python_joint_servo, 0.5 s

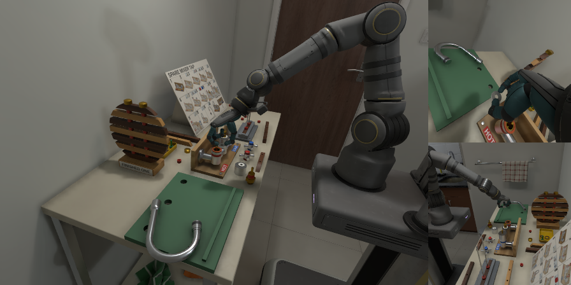R joints 49 16 55 121 29 22 -44, 470 106 142, -9 18 -98, 90 43 0, 9, tips 14 24 91, 15 52 91, 6 38 52. Torso joints 573. Base. Camera 303 693 493, 27 -83 -49, -94 -34 6
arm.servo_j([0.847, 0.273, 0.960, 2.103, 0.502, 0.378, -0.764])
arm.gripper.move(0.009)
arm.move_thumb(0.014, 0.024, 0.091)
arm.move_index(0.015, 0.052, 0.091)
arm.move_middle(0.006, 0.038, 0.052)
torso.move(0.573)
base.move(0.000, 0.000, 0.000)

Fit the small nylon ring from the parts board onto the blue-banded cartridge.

arm.servo_j([1.045, 0.249, 0.821, 2.041, 0.534, 0.434, -0.762])
arm.gripper.move(0.000)
arm.move_thumb(0.015, 0.030, 0.089)
arm.move_index(0.016, 0.047, 0.089)
